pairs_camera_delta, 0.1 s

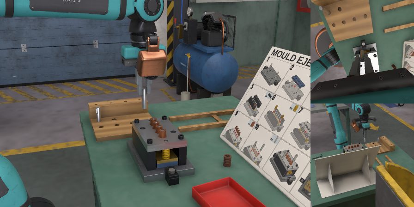R -31 -38 906, 0 94 34, 96 -10 27, 13. Camera 431, -1 -94 -34

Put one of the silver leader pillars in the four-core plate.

position x=+36 y=+2 z=-53 rotation rx=-0.7 ry=+0.2 rz=-0.3 grip=-13
